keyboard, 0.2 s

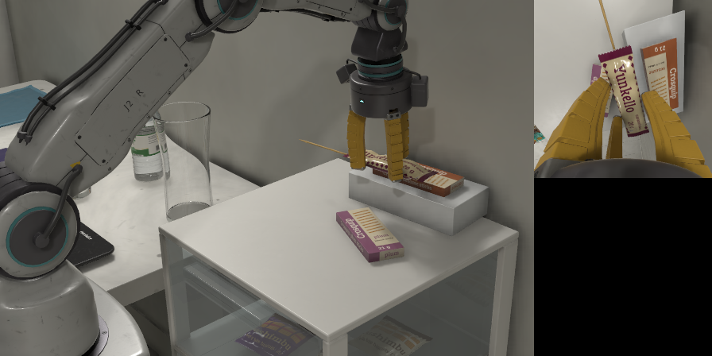R 157 492 1102, 7 100 5, 71 -8 70, 55. Camera 588, -2 42 91, 100 4 0

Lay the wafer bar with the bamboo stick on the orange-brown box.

> d23 f2 w20 i1 q1 l1 x3
